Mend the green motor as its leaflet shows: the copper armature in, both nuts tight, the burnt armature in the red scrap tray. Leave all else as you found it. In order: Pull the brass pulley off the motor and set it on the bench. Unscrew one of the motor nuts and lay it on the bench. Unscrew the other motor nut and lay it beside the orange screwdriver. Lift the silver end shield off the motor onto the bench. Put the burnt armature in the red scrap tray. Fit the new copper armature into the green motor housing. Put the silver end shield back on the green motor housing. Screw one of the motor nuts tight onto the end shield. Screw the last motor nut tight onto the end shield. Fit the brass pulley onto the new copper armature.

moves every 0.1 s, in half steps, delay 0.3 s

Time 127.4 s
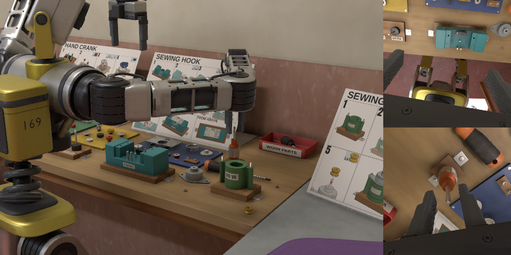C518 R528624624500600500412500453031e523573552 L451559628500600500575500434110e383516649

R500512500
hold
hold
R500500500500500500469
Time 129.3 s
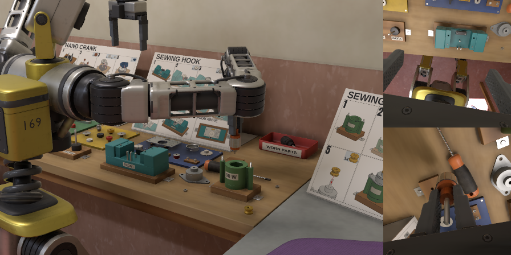C518 R527617607500600500437500422017e527571535 L451559628500600500575500434110e383516649

R497484409498450500500
R497496429500468502500
R498502462500484502500
R499500486
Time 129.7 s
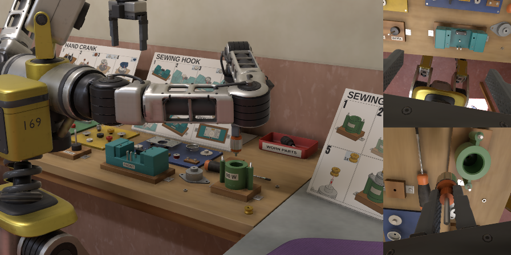C518 R526610584501600500480500402017e526570513 L451559628500600500575500434110e383516649

hold
hold
R500504500
R500508500
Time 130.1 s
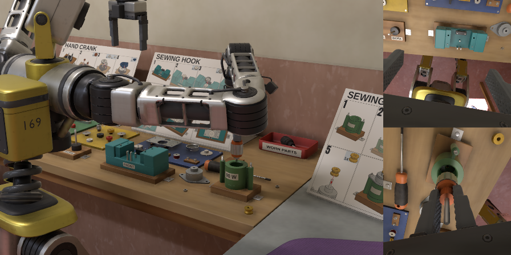C518 R526610574500600500495500400017e524570503 L451559628500600500575500434110e383516649

R500512500
R500516500
R500524500
R500534500
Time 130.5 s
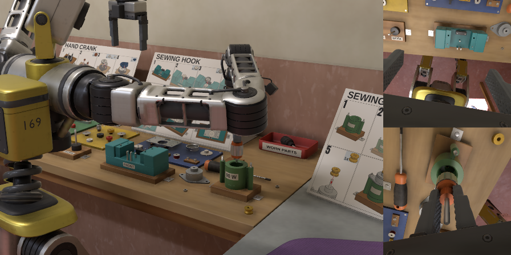C518 R526611574500600500495500400017e524570503 L451559628500600500575500434110e383516649

R500540500
R500540500
R500538500
R500534500
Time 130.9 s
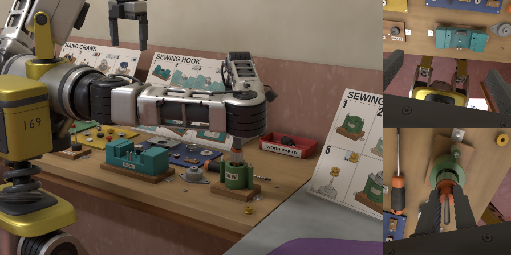C518 R526617574500600500495500400017e523572503 L451559628500600500575500434110e383516649

R500524500
R500512500
hold
hold
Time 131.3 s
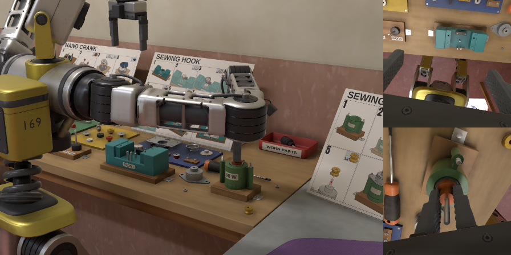C518 R526625574500600500495500400017e523574502 L451559628500600500575500434110e383516649

R500502500500500500515
Re500494498
hold
hold
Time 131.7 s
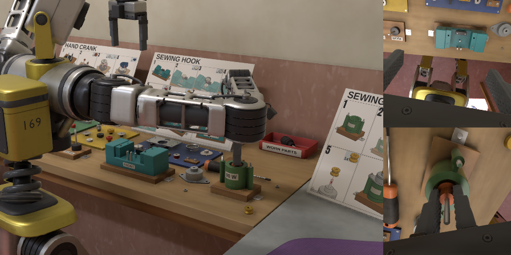C518 R526627574500600500495500400017e523574502 L451559628500600500575500434110e383516649

R498486500
R498460500
R500438500
R500426500
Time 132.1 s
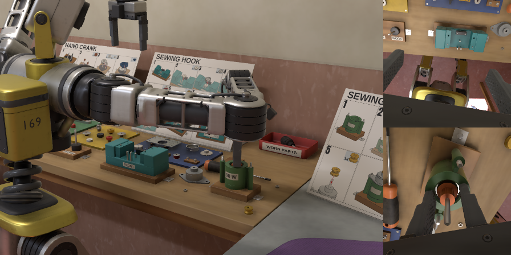C518 R526627574500600500495500400032e523574502 L451559628500600500575500434110e383516649

R481440514500484500500
R446472543500454500500
R422510563498432500500
R413540568498426500500e519506580
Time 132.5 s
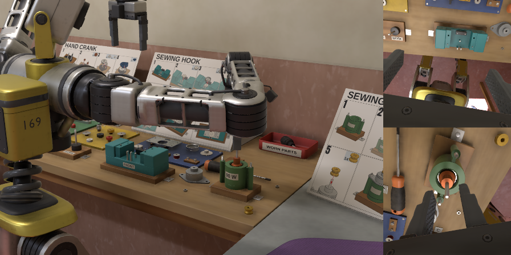C518 R526614574500600500496500400032e523571502 L451559628500600500575500434110e383516649

R418564565500424500500
R424578559502424500500
R439584546500430500500
R461580528500442500500
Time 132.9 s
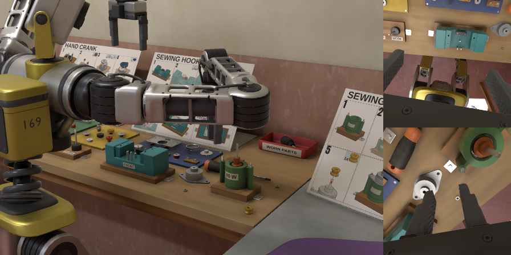C518 R509617587500600499543499410032e527571516 L451559628500600500575500434110e383516649

R481560514502460500500
R493530505502482502500
hold
R502500500500500500500
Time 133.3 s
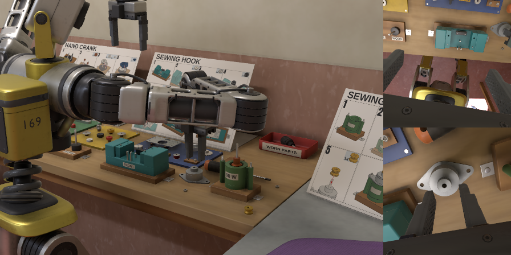C518 R498634595501600499580499439032e527578529 L451559628500600500575500434110e383516649

hold
R500508498
R500526498
R500530498
R500520500
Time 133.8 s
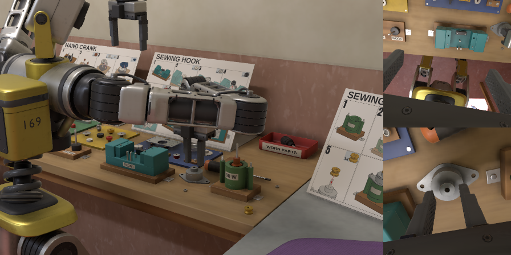C518 R498636596500600500582500443032e527580530 L451559628500600500575500434110e383516649

hold
hold
R500500500500502500468
hold
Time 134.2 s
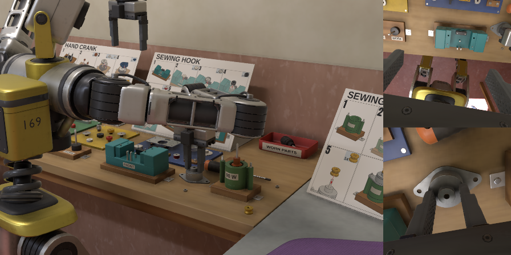C518 R498641596500600500582500443032e527582530 L451559628500600500575500434110e383516649

R500500500500500500500
hold
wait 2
R500496500
R502486500
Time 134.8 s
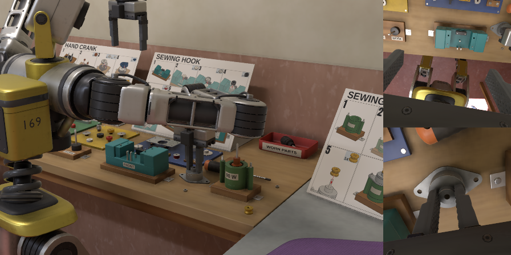C518 R498641596500600500582500443021e527582530 L451559628500600500575500434110e383516649

R504450496
R511414491
R522392482e504450478
R535388471500498500500e503446466
R552394459
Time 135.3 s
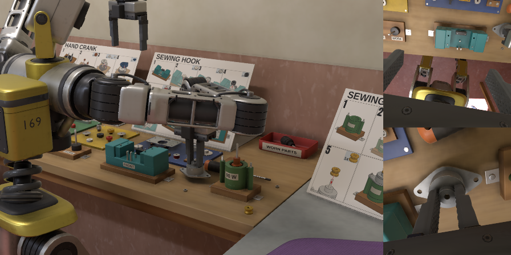C518 R499634595500600500582500443021e527580529 L451559628500600500575500434110e383516649

R565406450
R578426439
R585446434
R574482443
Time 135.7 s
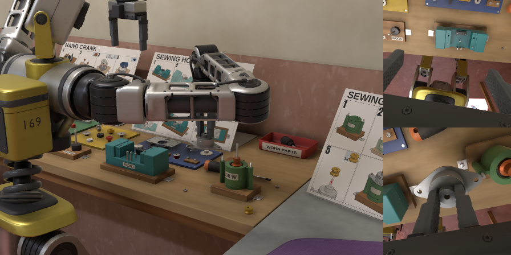C518 R507611588500600501582500443021e527570522 L451559628500600500575500434110e383516649

R556510457498498500500
R530516477
R511506493
hold
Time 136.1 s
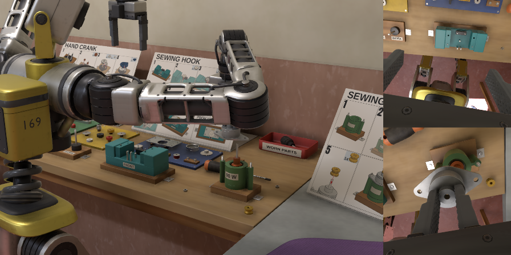C518 R523603576500600500583500443021e525568507 L451559628500600500575500434110e383516649

R500500500
R500502500
R500506500
R500510502
R500512502
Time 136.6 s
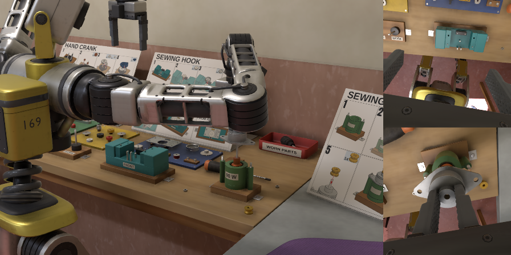C518 R526604574500600500583500444021e524569504 L451559628500600500575500434110e383516649

R500516500502500500500
R500526500
R500534500
R500540500
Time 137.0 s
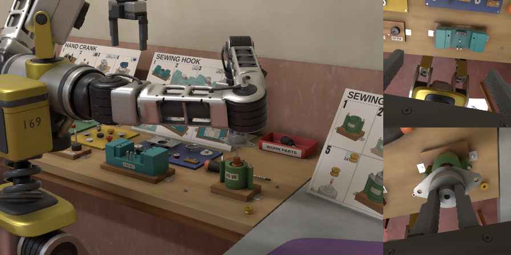C518 R526606574500600500583500444021e524569504 L451559628500600500575500434110e383516649

R500540500
R500538500
R500534500
R500524500
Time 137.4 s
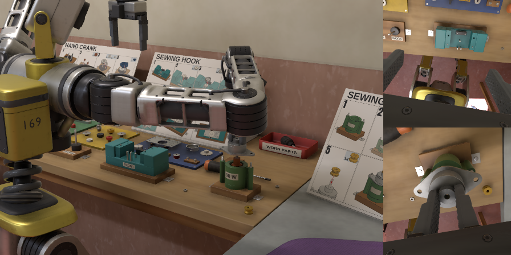C518 R526613574500600500583500444021e524571503 L451559628500600500575500434110e383516649

R500512500
hold
hold
hold
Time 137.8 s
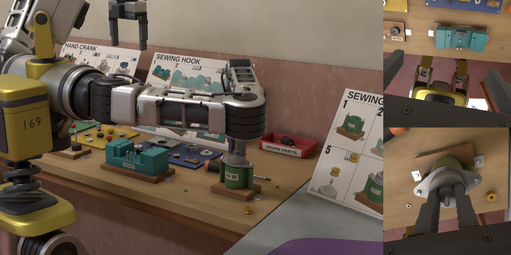C518 R526620574500600500583500444021e523573502 L451559628500600500575500434110e383516649

R500502500500500500513
hold
hold
hold
R500480500
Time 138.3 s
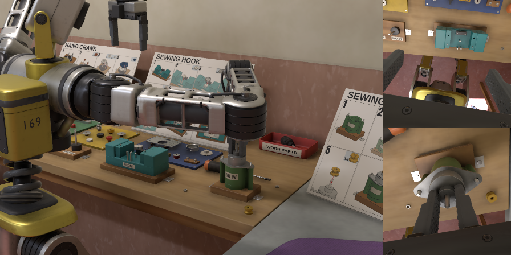C518 R526621574500600500583500444030e523573502 L451559628500600500575500434110e383516649

R500446500
R480438502500476500497
R443460503500430500500e501484510
R417498504498396498497e503492510
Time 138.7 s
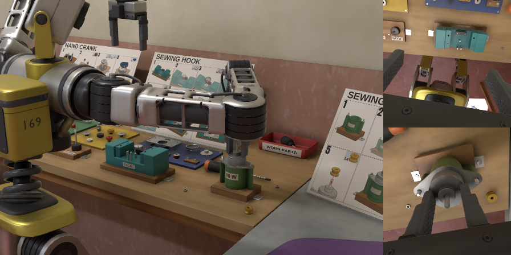C518 R526620574500600500583500444034e523573502 L451559628500600500575500434110e383516649

R409534503498386500500e505502513
R413560504498384500497e506514517
R419572504500384502500e506524521 Le500500498
R429582503500384502497e506530521
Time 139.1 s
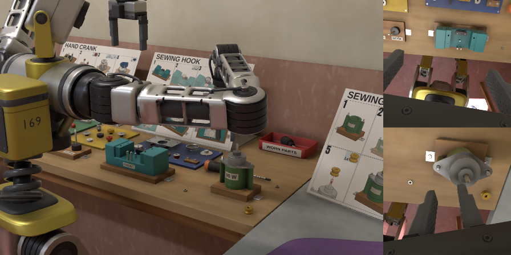C518 R516611575501600500599499485028e524570504 L451559628500600500575500434110e383516649

R440590502500384500500
R456590502500392500500
R472582501500406500500
R488560501500434500500
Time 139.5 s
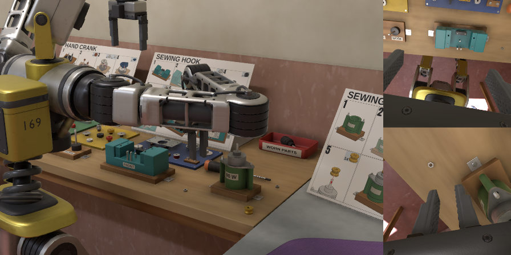C518 R499626575500600500576500565022e525574508 L451559628500600500575500434110e383516649

R496528500500468500500
R500504500500492500497
R500498500500500500497
hold
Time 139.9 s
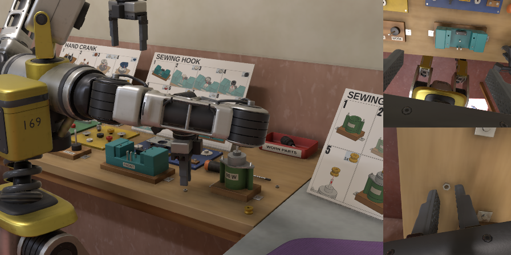C518 R492643576501600500519500598022e526581512 L451559628500600500575500434110e383516649

hold
hold
R500514500500504502500
R500528500500508502500
R500524498
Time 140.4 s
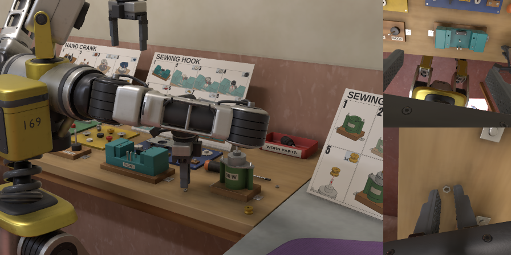C518 R492644576501600500515500599019e525582512 L451559628500600500575500434110e383516649

R500510500
hold
R500502500
R500500500500500500481
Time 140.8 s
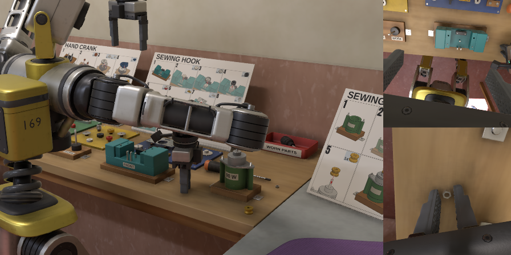C518 R492648576500600500519500598019e525583512 L451559628500600500575500434110e383516649

hold
R500500500
hold
hold
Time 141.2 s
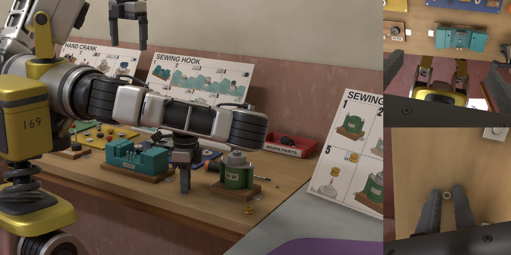C518 R492648576500600500519500598009e525583512 L451559628500600500575500434110e383516649

hold
R500496500
R502486500500494500500
R510458501502464500500
R522430504500430500500
R541414508500408500500
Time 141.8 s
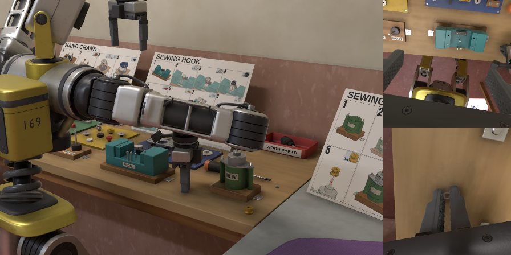C518 R492647576500600500518500598009e525583512 L451559628500600500575500434110e383516649

R559414510500400500500
R573426513500396500500e499464488
R581440514500398498500
R575466513500418498500
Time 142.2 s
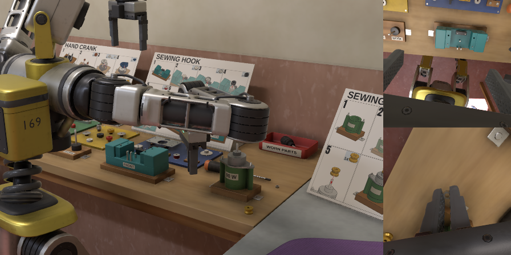C518 R498632577500600501467499594009e525578510 L451559628500600500575500434110e383516649

R559492510500442498500
R536504505498468498500
hold
R502500500500498500500
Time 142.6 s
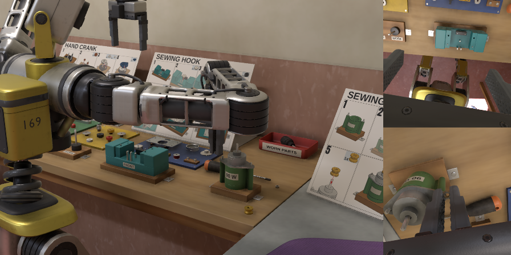C518 R514622579499600501416499555009e525572508 L451559628500600500575500434110e383516649

hold
hold
R498506502
R498510502
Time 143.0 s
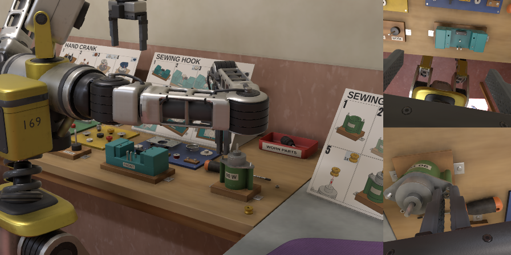C518 R517622580500600500412500547009e525572508 L451559628500600500575500434110e383516649

R498512500
R500512500
R500510500
R500508500
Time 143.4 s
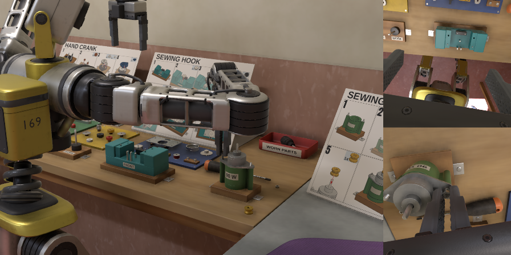C518 R517624580500600500412500547009e525573508 L451559628500600500575500434110e383516649

R500506500
hold
hold
R500502500500546500500
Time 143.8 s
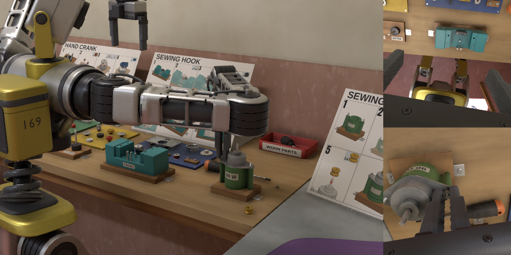C518 R517626580500600500412500547009e525573508 L451559628500600500575500434110e383516649

R500502500500594500500
R500502500500616500500
R500502500500618500500e500498500
R500502500500618500500
R500502500500616500500
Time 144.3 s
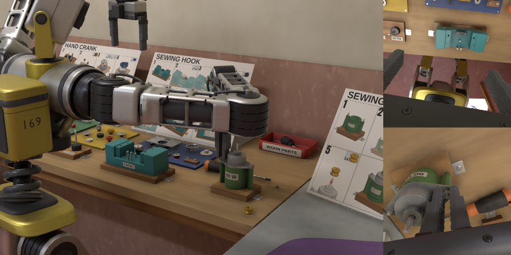C518 R517626580500600500431500573009e525574508 L451559628500600500575500434110e383516649

R500502500500616500500
R500502500500616502500e502494500
R500502500500618502500
R500502500500618500500
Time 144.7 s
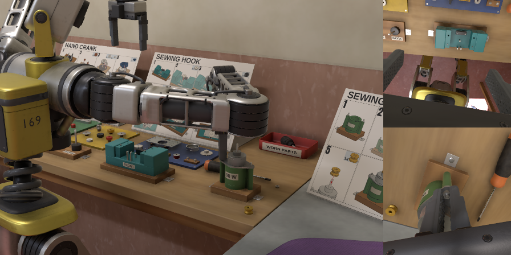C518 R517626580500600500510500599009e525574508 L451559628500600500575500434110e383515649

R500502500500616500500
R500502500500616500500
R500502500500616500500
R500502500500616500500
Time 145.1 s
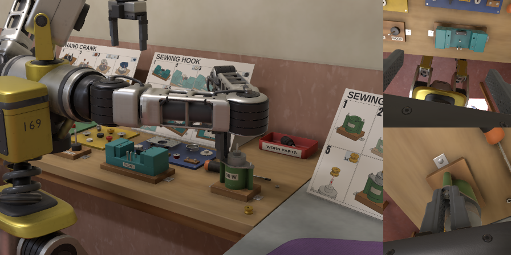C518 R517626580500600500582500557009e525573508 L451559628500600500575500434110e383516649

R500502500500618500500
R500502500500618500500e500496500
R500502500500616500500
R500502500500616500500
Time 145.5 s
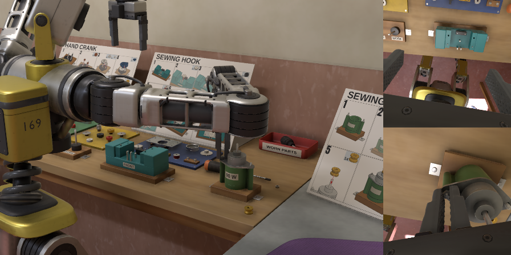C518 R517626580500600500597500476009e525574508 L451559628500600500575500434110e383516649

R500502500500618500500
R500502500500618500500
R500502500500616500500
R500500500500616500500e500496498
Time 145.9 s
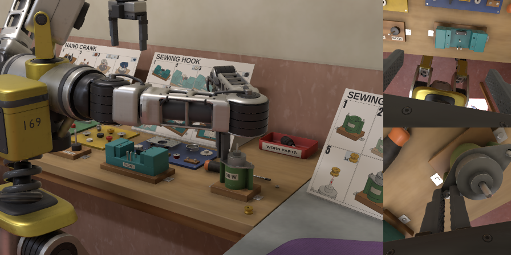C518 R517626580500600500545500411009e525574508 L451559628500600500575500434110e383516649

R500498500500616500500
R500498500500608500500
R500498500500570500500
hold
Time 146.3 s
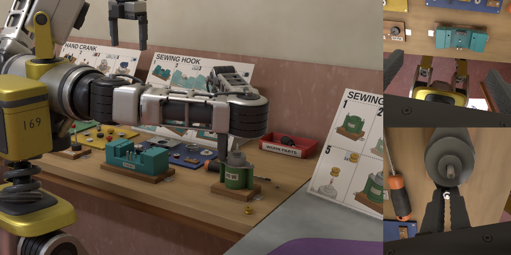C518 R517626580500600500462500408009e525574508 L451559628500600500575500434110e383516649

hold
hold
R500498500500500500510
R500498500500500500506
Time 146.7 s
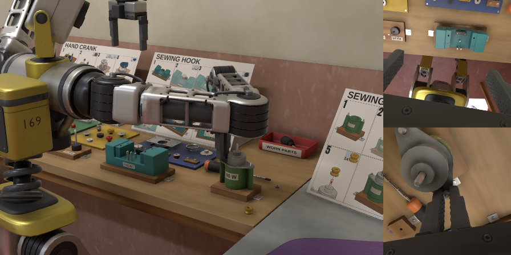C518 R517626580500600500421500439009e525574508 L451559628500600500575500434110e383515649

hold
hold
R500498500500486500500
R498494502500460500500
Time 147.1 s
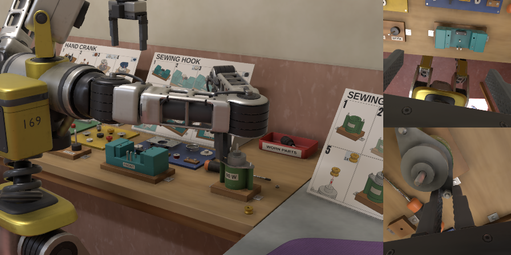C518 R517625580500600500421500439015e525574508 L451559628500600500575500434110e383515649

R498492502500430500500
R498496502500402500500e502492502
R498498500500386500500
R500498500500380500500
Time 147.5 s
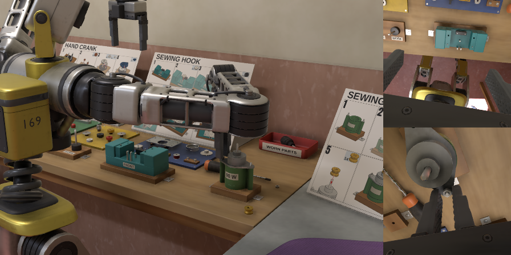C518 R517625580500600500434500425015e525574508 L451559628500600500575500434110e383515649

R500500500500378500500
R500500500500378500500
R500500500500378500500
R500500500500378500500e500496500
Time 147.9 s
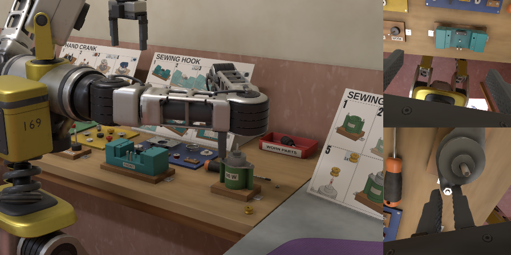C518 R516624580500600500511500401015e525573509 L451559628500600500575500434110e383516649

R500500500500378500500
R500500500500378498500
R500502500500380500500
R500500500500380500500
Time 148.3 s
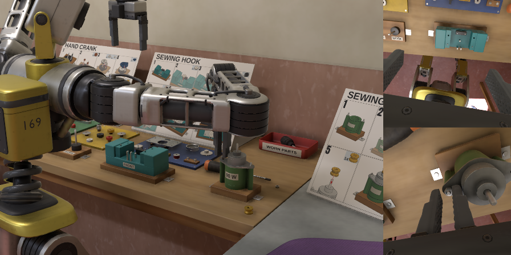C518 R517624580500600500585500447015e525574509 L451559628500600500575500434110e383516649

R500500500500378500500e500498498
R500500500500378500500
R500500500500378500500
R500500500500378500500
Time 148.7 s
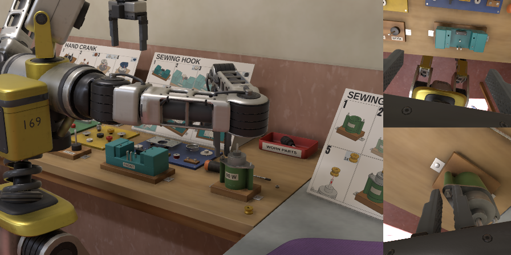C518 R516624580500600500595500532015e525574509 L451559628500600500575500434110e383516649

R500500500500378500500e500496498
R500500500500380500500
R500500500500380500500
R500500500500378500500
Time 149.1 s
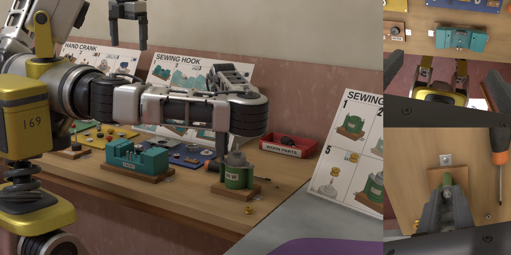C518 R516624580500600500534500594015e525574509 L451559628500600500575500434110e383515649

R500500500500378500500
R502502500500378500500
R502504498500400500500e500496498
R502506498500438500500
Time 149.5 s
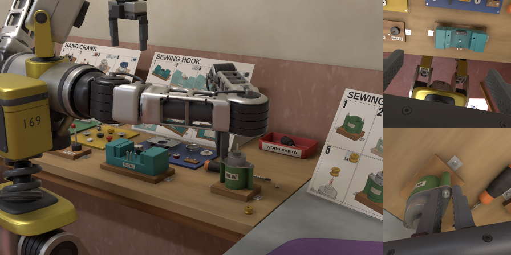C518 R516624580500600500448500586015e525574509 L451559628500600500575500434110e383515649

R502506498500470500500
R500506500
R500504500500498500485
hold
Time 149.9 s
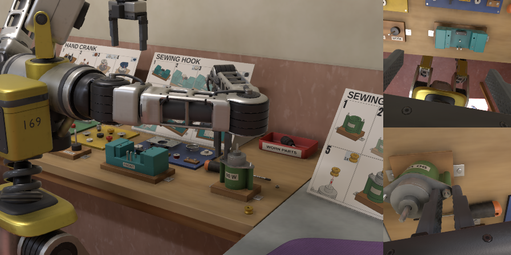C518 R517625580500600500409500540015e525573508 L451559628500600500575500434110e383516649

hold
hold
hold
hold
R500500500500548500500
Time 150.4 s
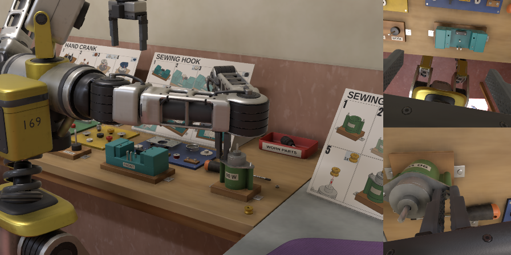C518 R517626580500600500408500538009e525574508 L451559628500600500575500434110e383516649

R500500500500596500500
R500500500500618500500
R500500500500618500500
R500500500500618500500e500498498
R500500500500620500500
